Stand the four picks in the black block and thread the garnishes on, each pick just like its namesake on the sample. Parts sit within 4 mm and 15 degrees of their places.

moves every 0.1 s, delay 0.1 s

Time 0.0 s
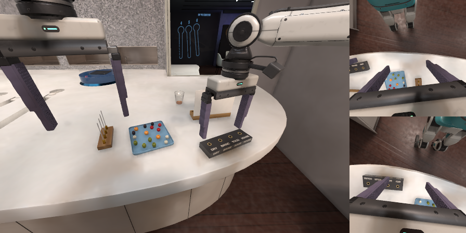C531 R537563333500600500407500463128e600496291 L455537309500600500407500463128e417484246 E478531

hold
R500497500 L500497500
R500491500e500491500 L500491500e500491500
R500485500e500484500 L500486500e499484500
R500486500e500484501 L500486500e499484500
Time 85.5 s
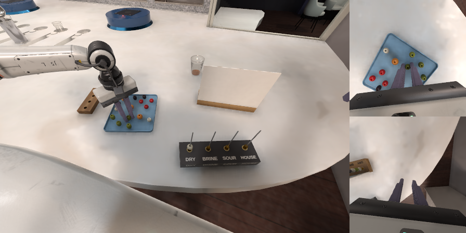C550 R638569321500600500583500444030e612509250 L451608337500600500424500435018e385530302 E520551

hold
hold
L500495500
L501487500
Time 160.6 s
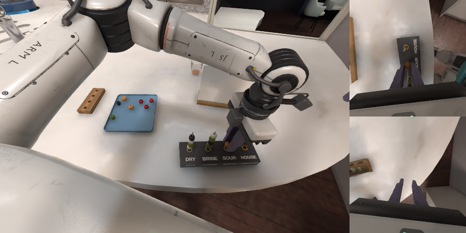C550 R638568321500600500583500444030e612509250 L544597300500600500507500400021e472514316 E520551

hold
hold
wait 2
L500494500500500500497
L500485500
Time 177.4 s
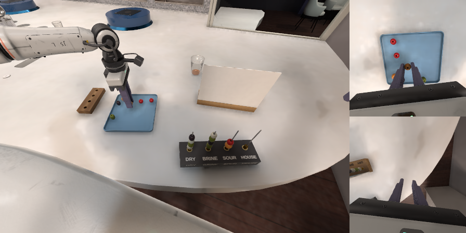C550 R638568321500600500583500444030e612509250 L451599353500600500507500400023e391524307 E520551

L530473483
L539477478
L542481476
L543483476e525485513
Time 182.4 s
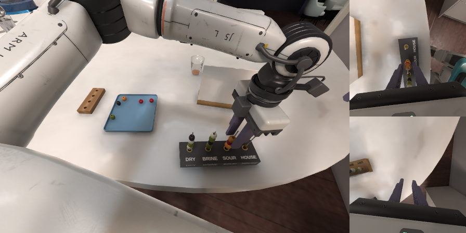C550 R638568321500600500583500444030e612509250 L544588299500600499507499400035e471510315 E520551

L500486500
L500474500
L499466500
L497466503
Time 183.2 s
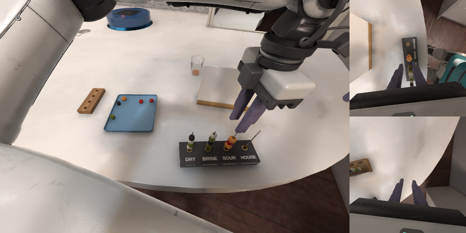C550 R638569321500600500583500444030e612509250 L538569305500600500507500400032e461501315 E520551

L461506534
L461511534
L461513534
L462515534
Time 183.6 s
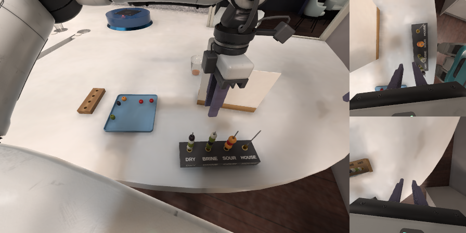C550 R638569321500600500583500444030e612509250 L522572319501600499507499400032e444505320 E520551

L462515534e466509503
L462515533e467507500
L462514533e469511500
L462515534e471512499
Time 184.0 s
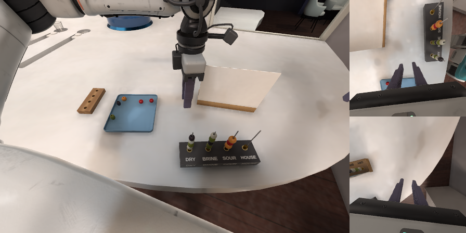C550 R638568321500600500583500444030e612509250 L506578334500600499507499400032e430510321 E520551

L462515534
L463515533
L462515533
L462515533
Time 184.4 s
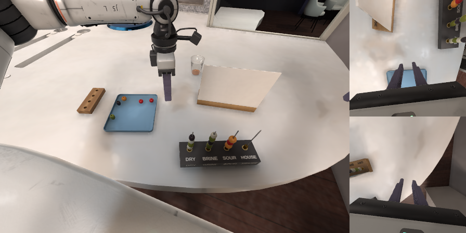C550 R638568321500600500583500444030e612509250 L489585349500600499507499400032e419515320 E520551

L464516532501500500500
L470516527
L477516521
L486513513
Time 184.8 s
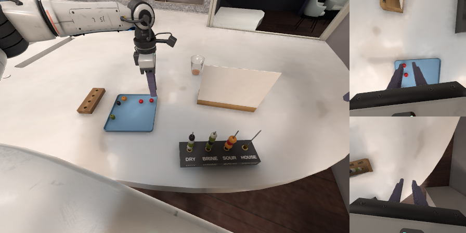C550 R638568321500600500583500444030e612509250 L475592362501600499507499400032e413520319 E520551

L493510506
L498505502
hold
hold
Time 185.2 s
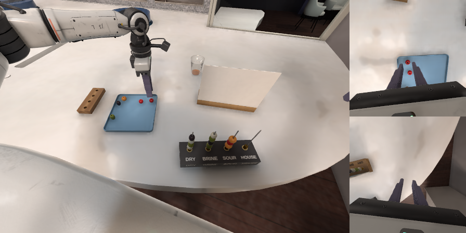C550 R638568321500600500583500444030e612509250 L472596364500600500507500400032e412521319 E520551

hold
hold
L500504500
L500509500
L500515500
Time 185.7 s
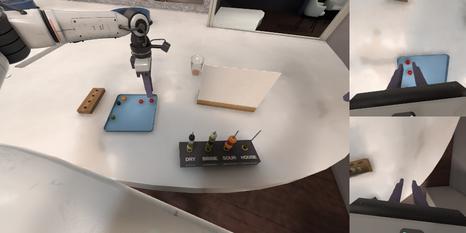C550 R638568321500600500583500444030e612509250 L472597364500600500507500400032e412522319 E520551

L500519500
L500520500500500501500
L501517500
L500513500e502502501
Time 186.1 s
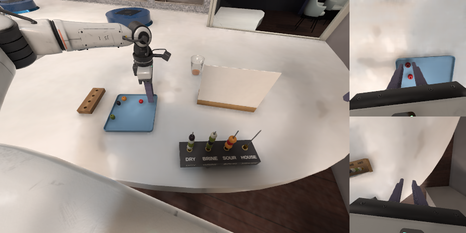C550 R638568321500600500583500444030e612509250 L472605364499600500507500400032e413525320 E520551

L499509500
hold
hold
L500500500
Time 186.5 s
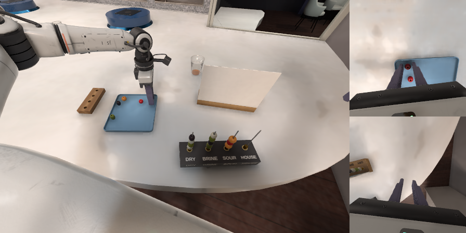C550 R638568321500600500583500444030e612509250 L472608364499600500507500400032e413526320 E520551

hold
L500500500500500500484
hold
hold
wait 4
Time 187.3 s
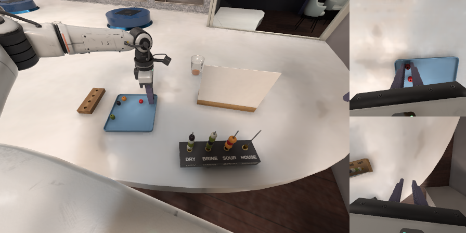C550 R638568321500600500583500444030e612509250 L472608364499600500507500400019e413526320 E520551

L500500500500500500495
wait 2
L500494500
L501487500
L502478498
L505471495
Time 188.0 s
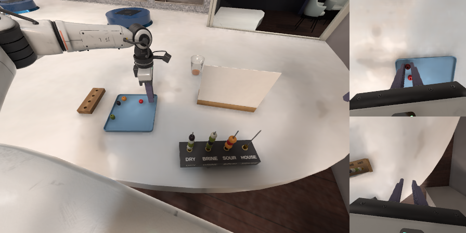C550 R638568321500600500583500444030e612509250 L473602364500600500507500400019e413523320 E520551

L515470486
L526472477
L533476471500500500500
L536480468e516485502
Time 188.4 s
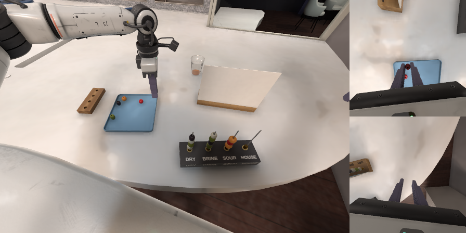C550 R638568321500600500583500444030e612509250 L482590355500600501507501400019e416518320 E520551

L537482467e521485503
L537483467e523487503
L537483467e524487502
L537483467
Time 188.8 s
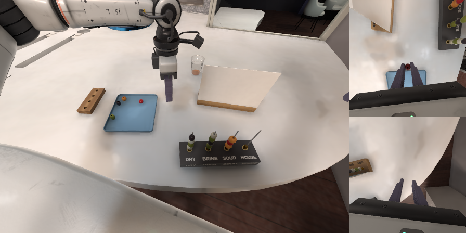C550 R638568321500600500583500444030e612509250 L498582341500600501507501400019e426511321 E520551

L537483466
L538482467
L538482467
L537483467
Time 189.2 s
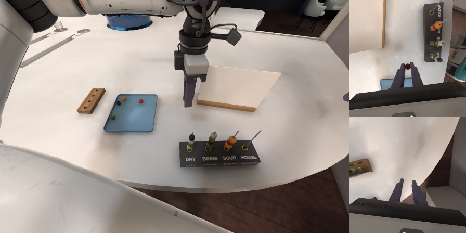C550 R638568321500600500583500444030e612509250 L514575326499600500507500400019e440506321 E520551

L537484467
L537485467
L538488467e536488489
L537491467
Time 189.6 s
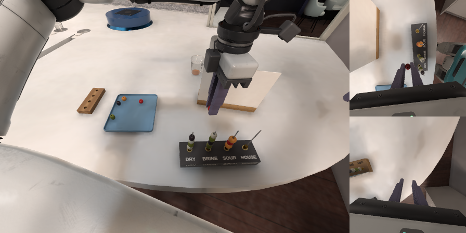C550 R638568321500600500583500444030e612509250 L530568311499600500507500400019e456501317 E520551

L532494471500500499500
L526496477
L518497485
L511498491
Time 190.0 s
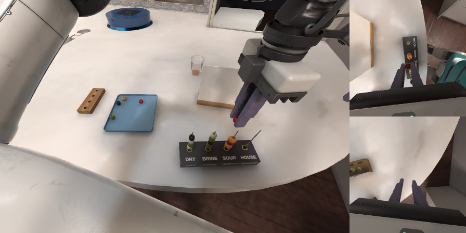C550 R638568321500600500583500444030e612509250 L542566301500600500507500400019e468499312 E520551

L505499496
hold
hold
hold
hold
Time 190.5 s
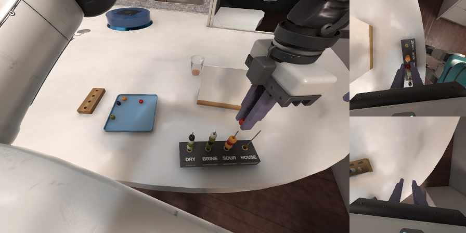C550 R638568321500600500583500444030e612509250 L543566300500600500507500400019e469499311 E520551

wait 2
L501506500
L502512500
L501517499
L501518500
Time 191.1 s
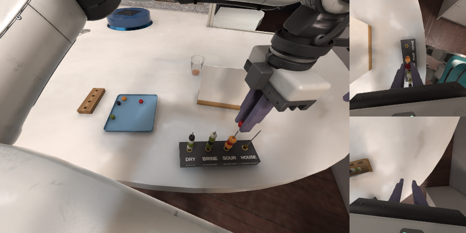C550 R638568321500600500583500444030e612509250 L544571299500600500507500400019e470501312 E520551

L501516500
L500514500
L500516500
L500519500
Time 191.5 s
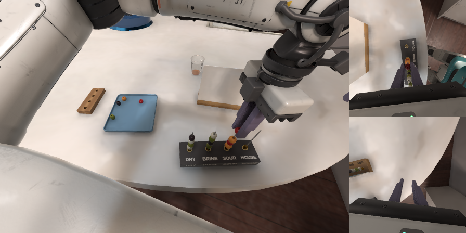C550 R638568321500600500583500444030e612509250 L544578299500600500507500400019e470504313 E520551

L500517500
L500512500
hold
L500501500
